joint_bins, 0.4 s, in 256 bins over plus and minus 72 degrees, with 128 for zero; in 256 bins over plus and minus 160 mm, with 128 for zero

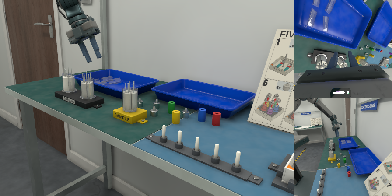R joints -28 44 7 92 141 -52 18, 577 228 144, 23 -36 -91, 63 -66 42, 33. Torso joints 572. Base. Camera 210 -678 304, 53 79 -31, 83 -56 2

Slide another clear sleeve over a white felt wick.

122 132 111 142 116 198 173 76 128 128 128 128
